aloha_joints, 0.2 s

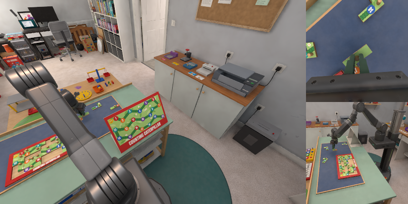R joints -10 62 68 -12 41 50, 709 23 846, 18 -11 -98, -52 -85 0, 10. Torso joints 492. Base. Head -38 44. Camera -108 -43 1544, 58 -45 -69, -61 -79 0
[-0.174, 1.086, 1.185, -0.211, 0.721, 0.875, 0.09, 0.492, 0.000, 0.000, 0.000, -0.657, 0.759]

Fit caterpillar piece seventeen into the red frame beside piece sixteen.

[-0.270, 1.047, 1.282, -0.236, 0.686, 1.005, 0.00, 0.492, 0.000, 0.000, 0.000, -0.654, 0.760]
